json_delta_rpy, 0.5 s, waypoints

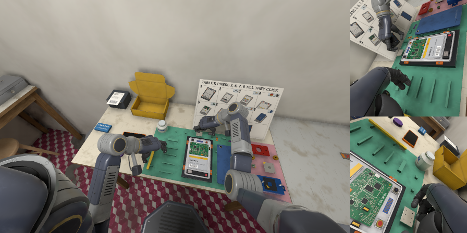R 532 -74 42, -1 0 -100, 6 100 0, 27, tips 16 18 107, 16 76 107, 7 43 74, -10 40 66, -22 39 59. L 333 149 108, 0 0 -100, -69 72 0, 78, tips 15 0 124, 24 -93 125, 6 -93 125, -10 -40 66, -21 -39 60. Base. Camera 108 14 696, 62 11 -78, 18 -98 0

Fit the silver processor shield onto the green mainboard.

{"right": {"position": {"x": 17.2, "y": 24.4, "z": -8.3}, "rotation": {"roll": 0.4, "pitch": -0.4, "yaw": 2.9}, "thumb": {"thumb_x": -0.1, "thumb_y": 0.0, "thumb_z": 0.0}, "index": {"index_x": -0.4, "index_y": -0.2, "index_z": 0.8}, "middle": {"middle_x": 0.0, "middle_y": 0.1, "middle_z": -0.6}, "ring": {"ring_x": 0.0, "ring_y": -0.5, "ring_z": -0.5}, "little": {"little_x": 0.1, "little_y": -0.1, "little_z": 0.0}}, "left": {"position": {"x": -32.6, "y": 62.1, "z": 13.9}, "rotation": {"roll": -0.3, "pitch": -0.4, "yaw": -14.4}, "grip": 0.82, "thumb": {"thumb_x": 0.2, "thumb_y": 0.0, "thumb_z": 0.0}, "index": {"index_x": 0.0, "index_y": 0.1, "index_z": -0.1}, "middle": {"middle_x": 0.0, "middle_y": -0.7, "middle_z": 0.0}, "ring": {"ring_x": -0.1, "ring_y": -0.2, "ring_z": -0.4}, "little": {"little_x": 0.2, "little_y": 0.0, "little_z": 0.0}}, "base": {"forward": -0.2, "left": 0.0, "turn_left": 0.0}}
